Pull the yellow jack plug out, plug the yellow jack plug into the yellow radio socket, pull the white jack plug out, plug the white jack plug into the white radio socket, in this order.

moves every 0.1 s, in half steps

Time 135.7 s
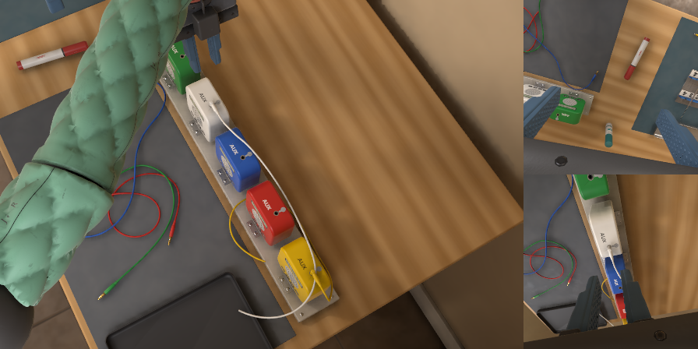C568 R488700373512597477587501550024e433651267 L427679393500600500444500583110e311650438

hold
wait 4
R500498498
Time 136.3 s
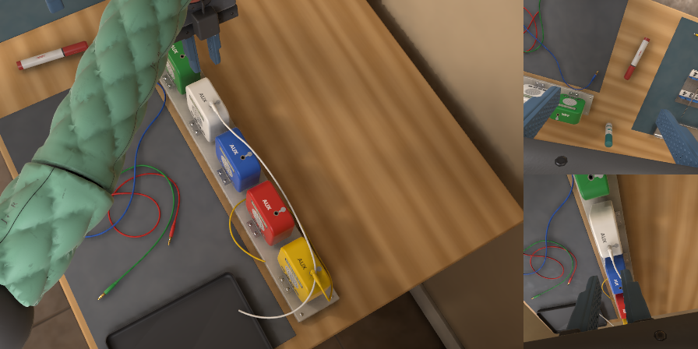C568 R488700373512597477587501550024e433651267 L427679393500600500443500583110e311650438

hold
hold
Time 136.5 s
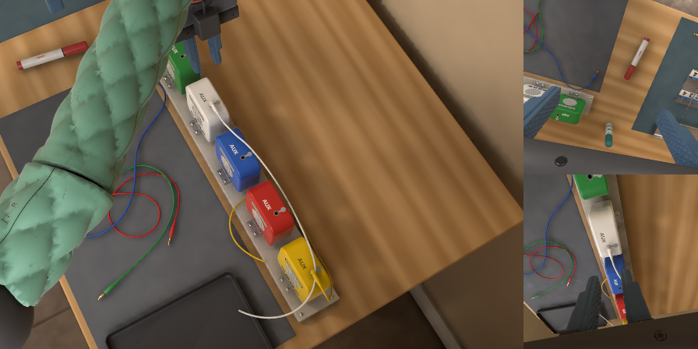C568 R488700373512597477587501550024e433651267 L427679393500600500444500583110e311650438

R496496498
hold
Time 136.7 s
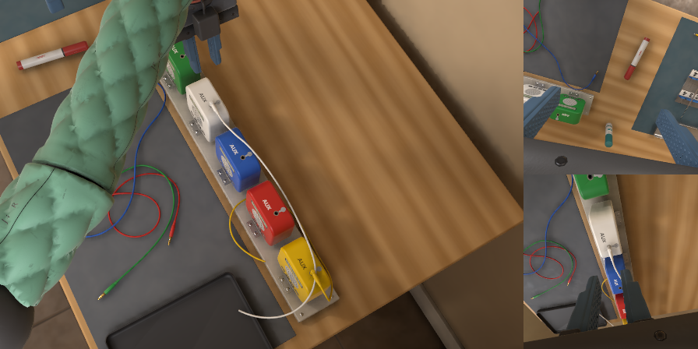C568 R488700373512597477587501550024e433651267 L427679393500600500444500583110e311650438

hold
hold
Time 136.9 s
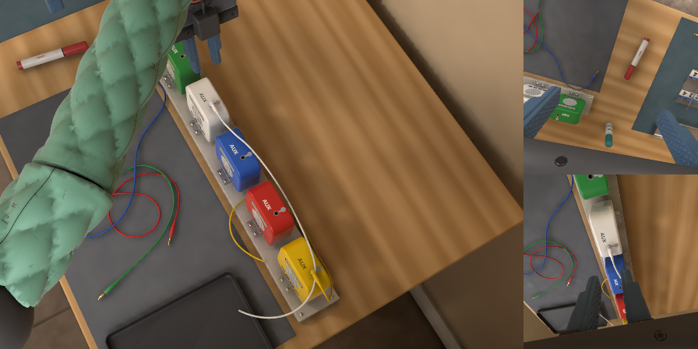C568 R488700373512597477587501550024e433651267 L427679393500600500444500583110e311650438

hold
hold
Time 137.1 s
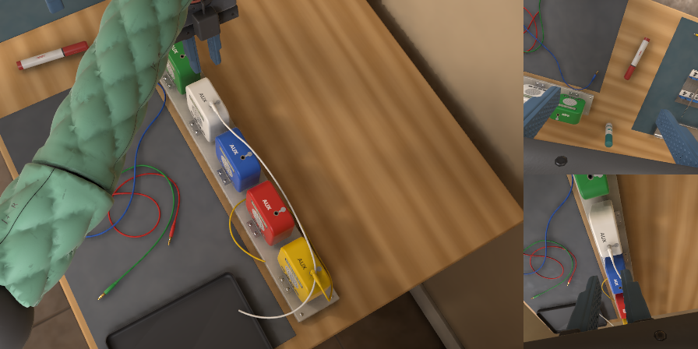C568 R488700373512597477587501550024e433651267 L427679393500600500444500583110e311650438

done
